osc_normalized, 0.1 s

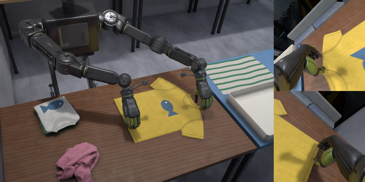R 589 181 65, -1 1 -100, 100 1 -1, 42, tips 15 18 124, 21 75 125, 4 75 125, -12 76 122, -28 78 109. L 582 567 61, 0 0 -100, -100 -2 0, 41, tips 15 -19 125, 21 -75 125, 4 -76 126, -12 -76 122, -28 -78 109. Base. Camera 1447 -198 1138, -67 30 -68, 36 93 6

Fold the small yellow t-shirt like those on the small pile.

[0.006, 0.002, -0.019, 0.000, 0.000, 0.000, 0.12, 0.000, 0.000, 0.000, 0.000, 0.000, 0.000, 0.000, 0.000, 0.000, 0.000, 0.000, 0.000, 0.000, 0.000, 0.000, 0.000, 0.000, -0.019, 0.000, 0.000, 0.000, 0.13, 0.000, 0.000, 0.000, 0.000, 0.000, 0.000, 0.000, 0.000, 0.000, 0.000, 0.000, 0.000, 0.000, 0.000, 0.000, 0.000, 0.000, 0.000]
